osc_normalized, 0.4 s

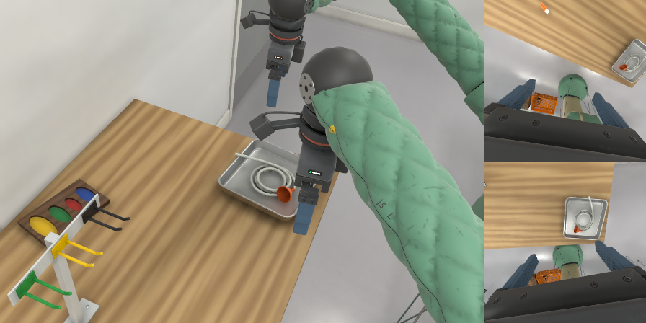R 684 -109 432, 0 0 -100, 0 -100 0, 110. L 580 277 514, 0 0 -100, 0 -100 0, 110. Camera 608 787 1057, 11 -71 -70, -97 -23 8

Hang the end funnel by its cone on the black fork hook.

[-0.087, 0.051, -0.316, -0.033, 0.063, 0.177, -0.17, 0.000, 0.000, 0.000, 0.000, 0.000, 0.000, -1.00]
